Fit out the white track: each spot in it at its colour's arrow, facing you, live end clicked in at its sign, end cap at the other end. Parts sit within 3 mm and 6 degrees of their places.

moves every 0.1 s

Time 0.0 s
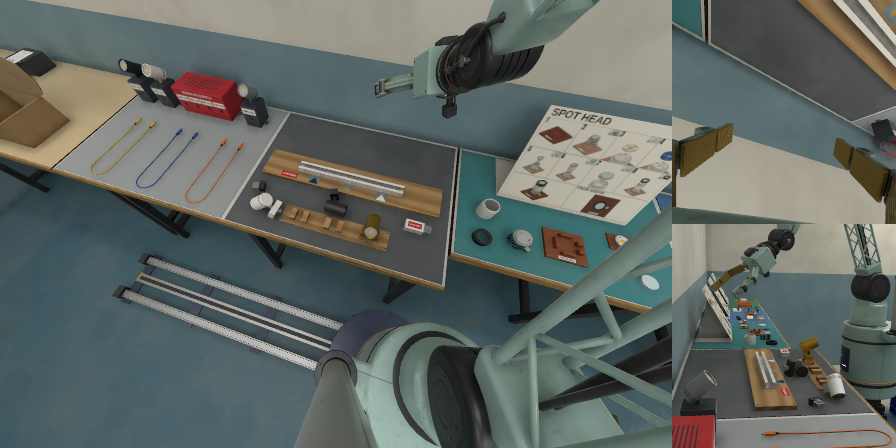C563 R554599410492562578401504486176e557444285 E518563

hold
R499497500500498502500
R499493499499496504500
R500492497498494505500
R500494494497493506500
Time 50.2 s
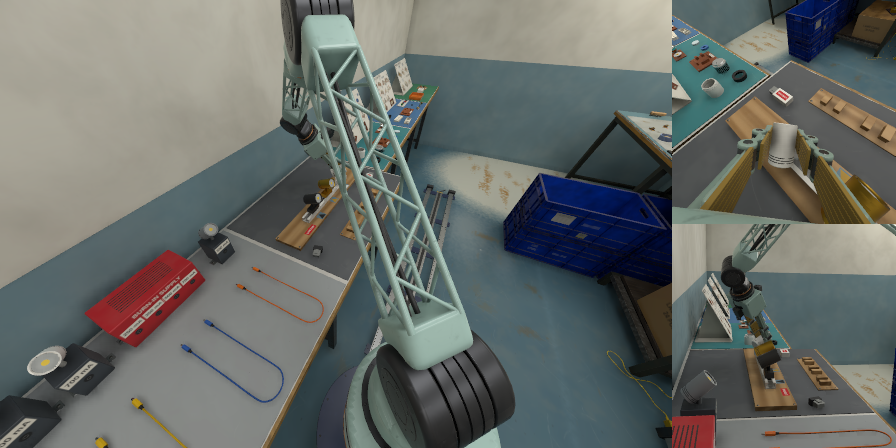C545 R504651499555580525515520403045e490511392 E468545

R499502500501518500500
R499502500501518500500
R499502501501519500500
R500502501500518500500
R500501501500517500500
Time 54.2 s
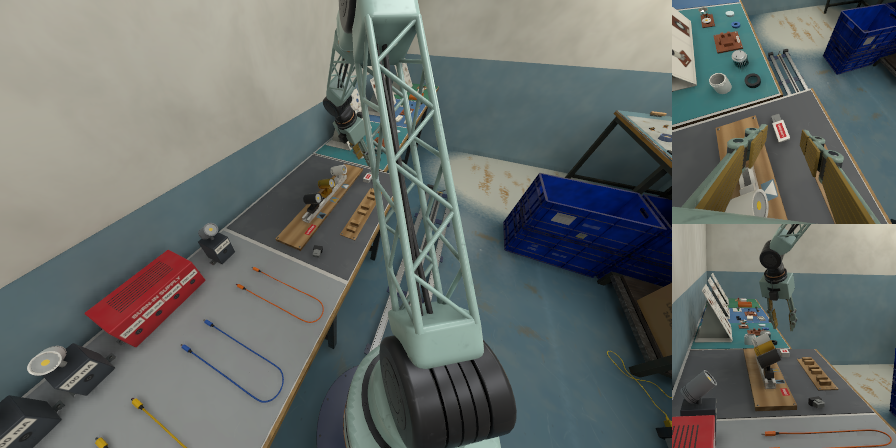C545 R536642507539586532561502421066e517497388 E468545

R511519501497482503500
R509522502497482503500
R508524502497483502500
R507526503497483502500
R506526503497484502500
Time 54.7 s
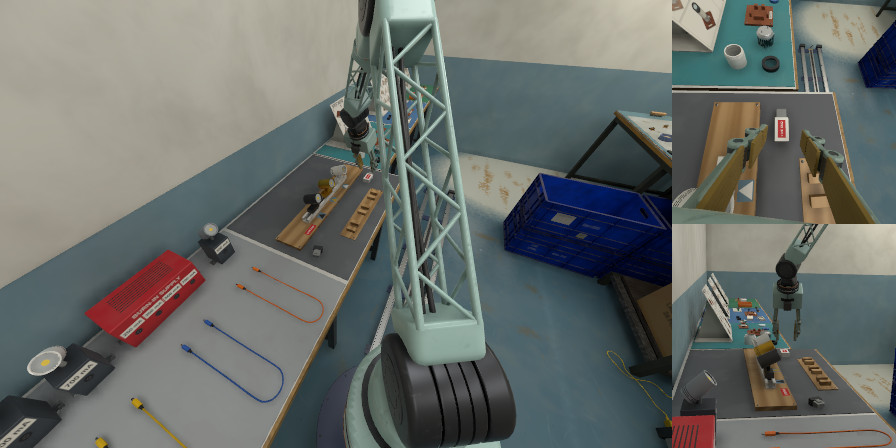C545 R540655509525589537583499445066e526499391 E468545

R506522505498487502500
R503517506499490502500
R502509503
hold
R500499500500500501500
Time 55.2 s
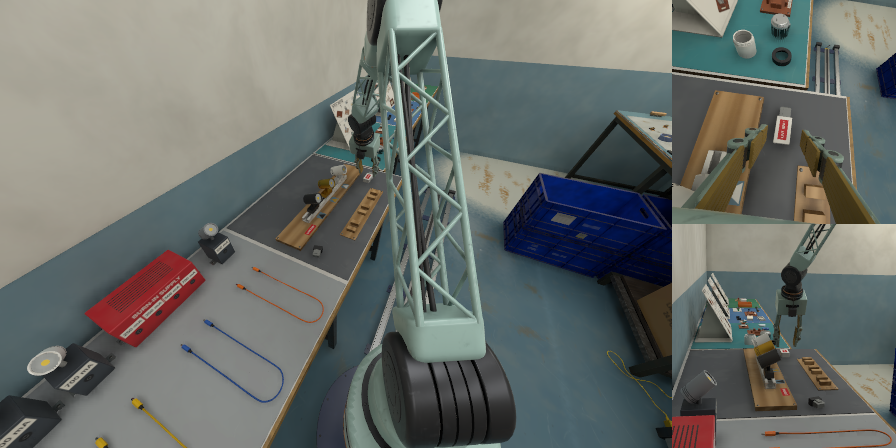C545 R542661510520590538589500455066e530503394 E468545

hold
hold
R500508503
R502516507
R503520509
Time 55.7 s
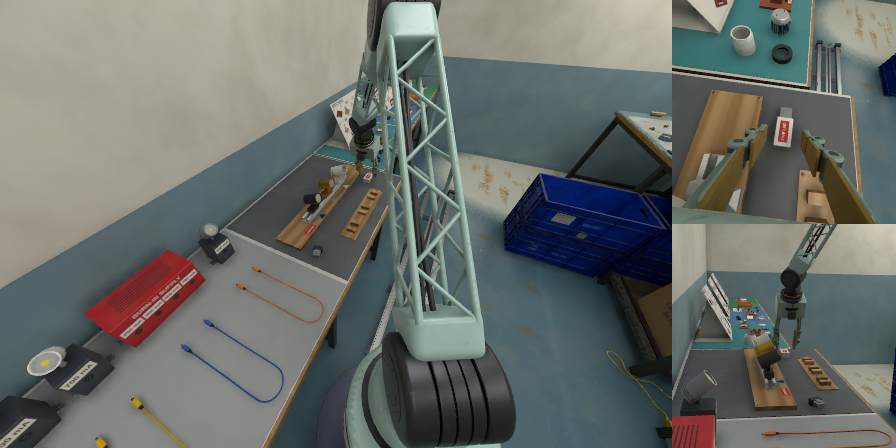C545 R543666512519591537589500455066e531505396 E468545

R504518508
R503517506
R503514505
R502507503
hold
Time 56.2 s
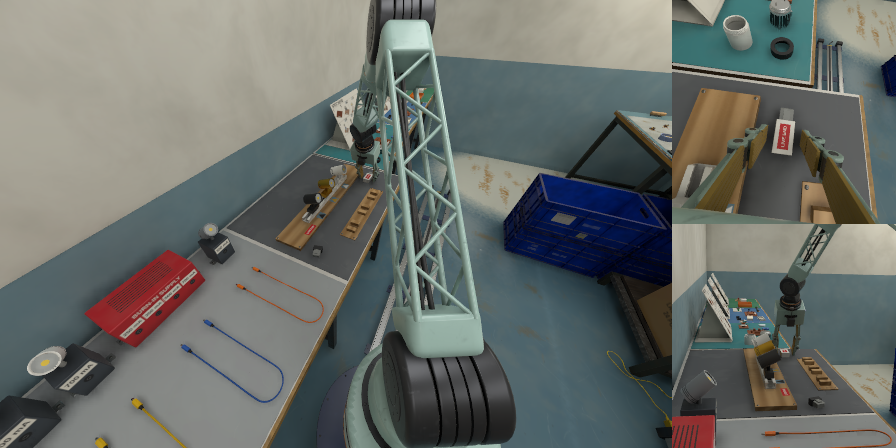C545 R544673515519591537589500455066e532512401 E468545

hold
R500499500500500500460
R500500500500500500460
R500500500500500500460
R500500500500500500460
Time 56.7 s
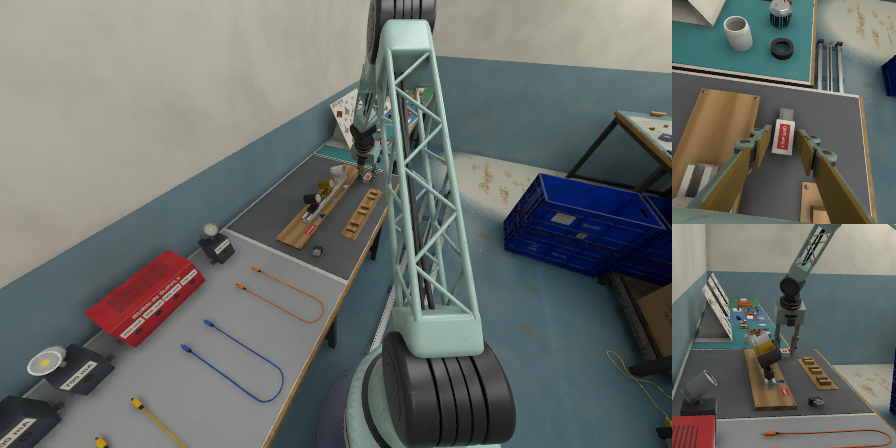C545 R544673515519591537589500455044e532512401 E468545

R500500500500500500460
R500500500500500500463
R500498500
R499486498
R496473492
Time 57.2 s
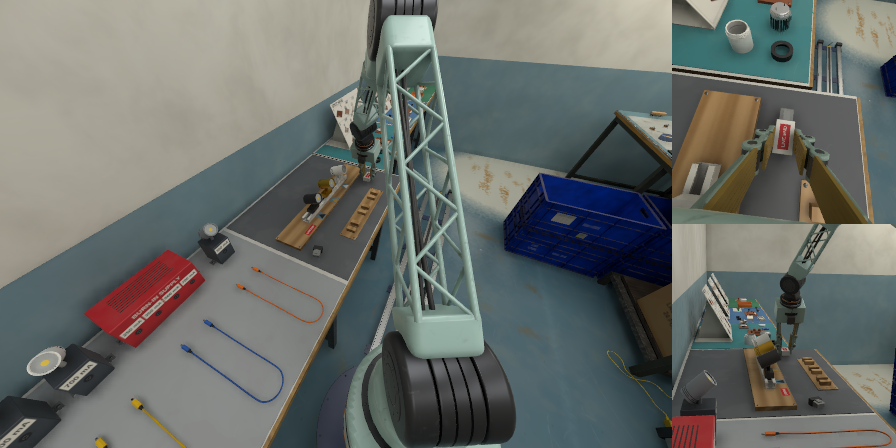C545 R544669514519591538589500455035e532510399 E468545

R487470477
R479477463
R475485455
R474490452
R473495451
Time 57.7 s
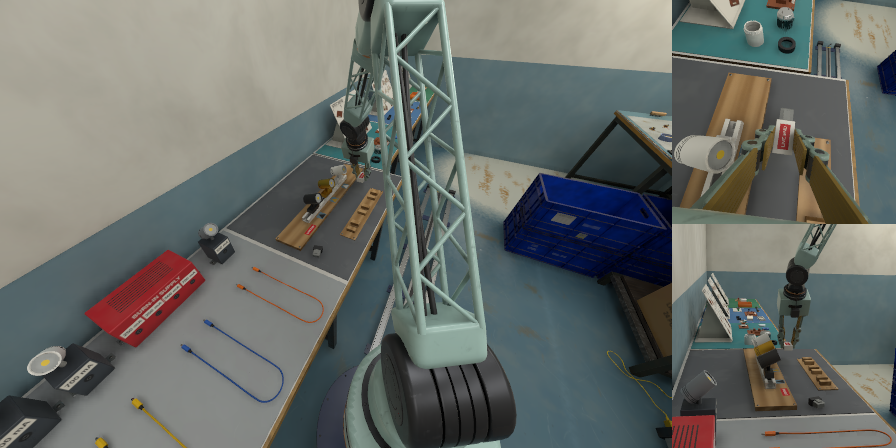C545 R531658493519590540590501456035e525493385 E468545

R473495451
R473496451
R474496451
R474496450
R473496451
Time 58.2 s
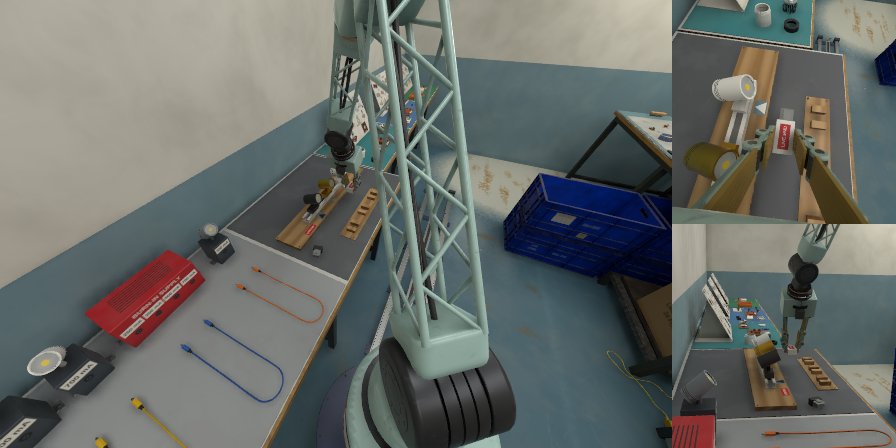C545 R517655466519590539589501455035e516481372 E468545

R473496450
R474497450
R473496451
R473497451
R474497450
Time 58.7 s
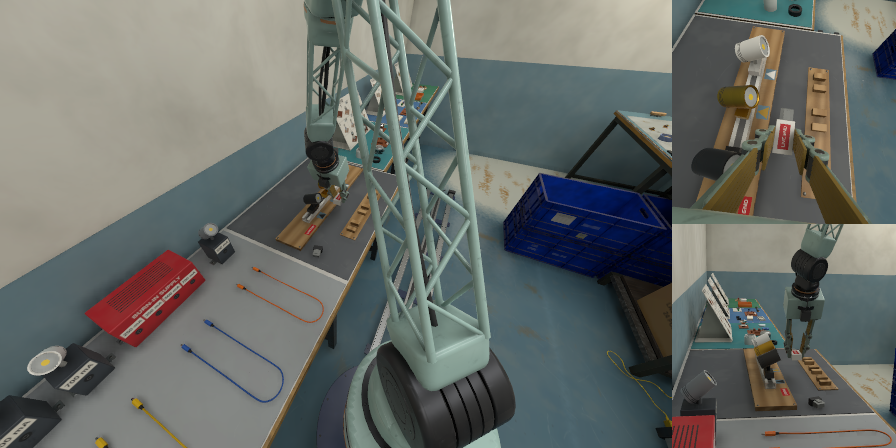C545 R502652440519590539589501455035e506472357 E468545

R473497450
R470498452
R467501455498500500500
R462505460
R457509467
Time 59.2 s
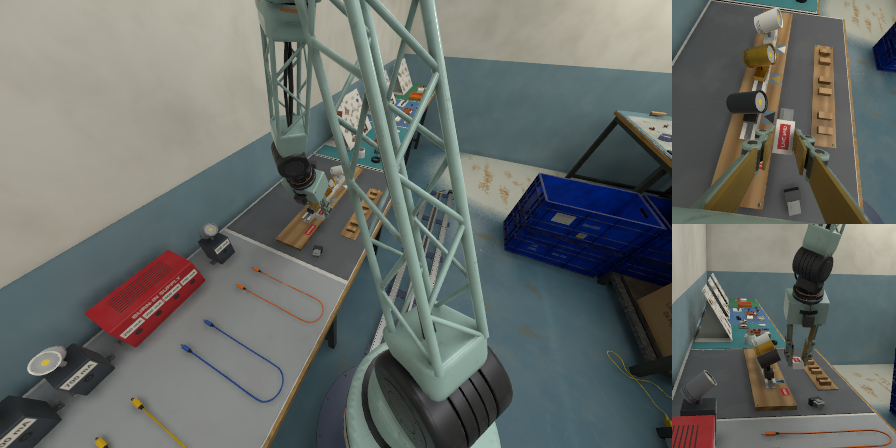C545 R483651416519590539589500455035e493467343 E468545

R453514477
R450518485
R451523491
R457527494
R472528497
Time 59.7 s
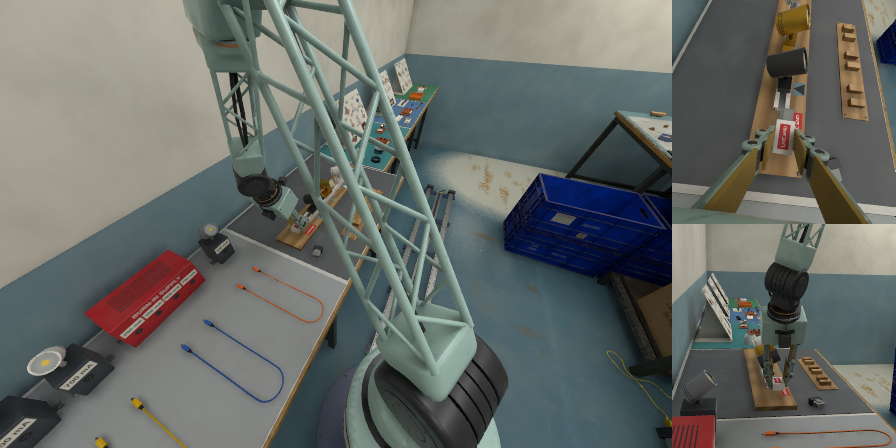C545 R459663409521590538589498455035e472476343 E468545

R487525499
R496515500
hold
hold
hold
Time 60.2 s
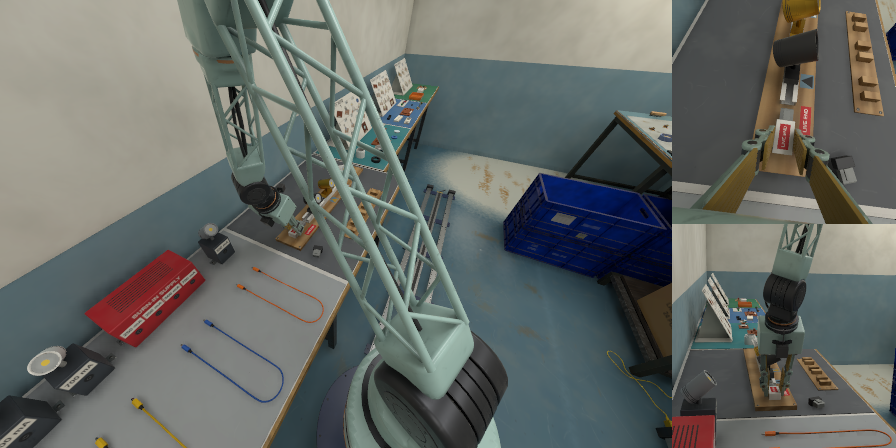C545 R457668409519591538589500455035e467480346 E468545

hold
hold
R503501506
R506502512
R506502512
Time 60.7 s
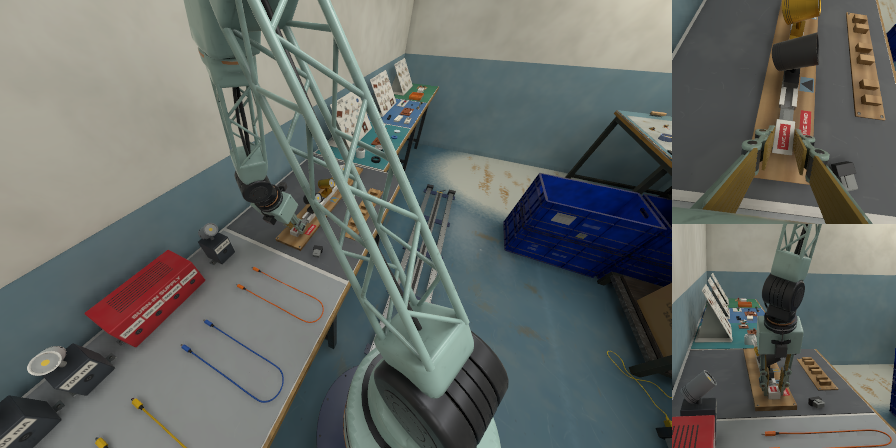C545 R459669412519591537589500455035e468481348 E468545

R505500509
R504499508
R503500507
R502500505
hold
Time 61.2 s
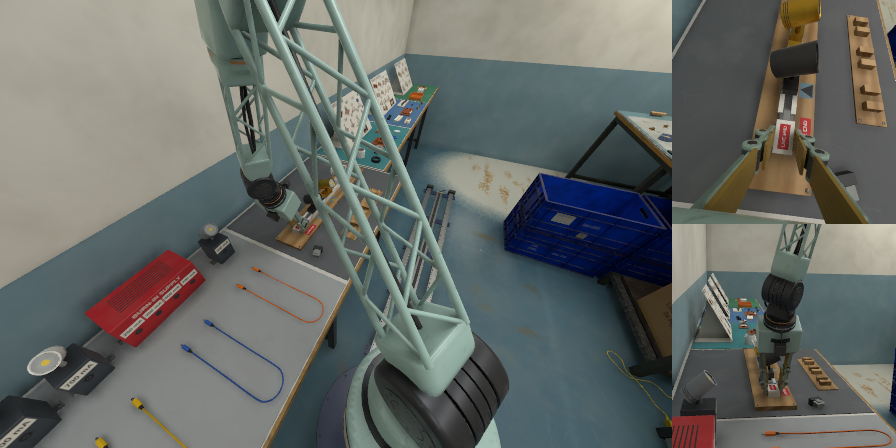C545 R460669415519591537589500455035e470481351 E468545

hold
hold
R502499505
R504499509
R505500510
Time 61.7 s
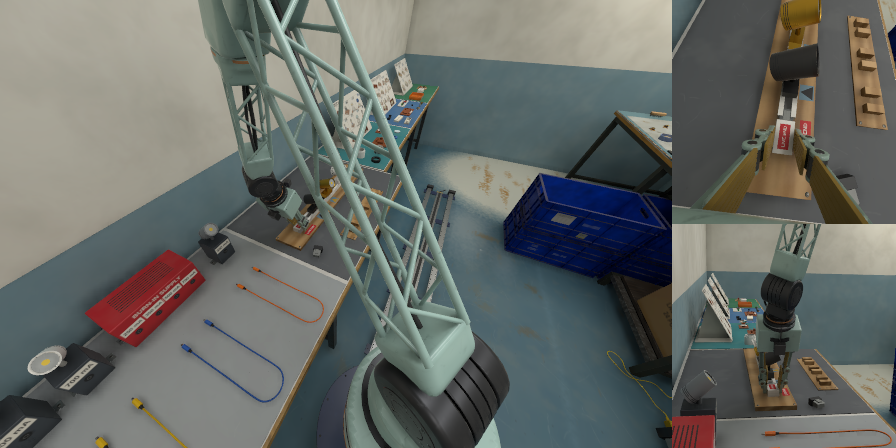C545 R461669417519591537589500455035e471482352 E468545

R505500510
R505500510
R504500509
R503500505
R501500502
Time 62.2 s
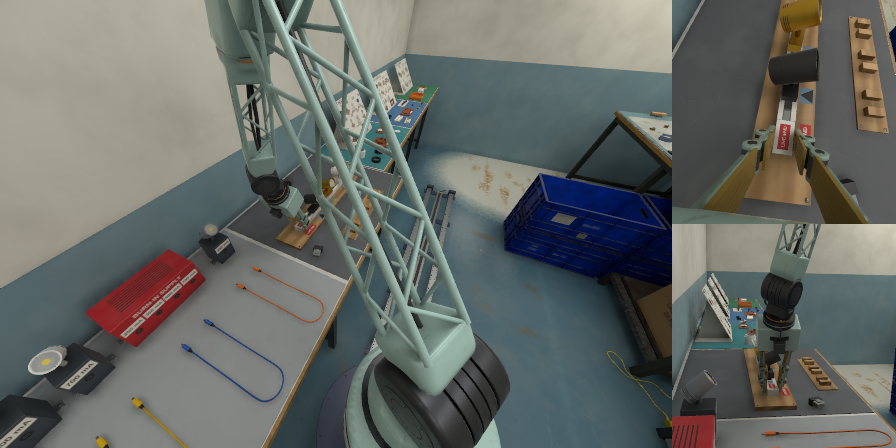C545 R462669418518591537590500455035e473482353 E468545

R500500499
R499500497
hold
hold
R501499500
R501499501500500500521
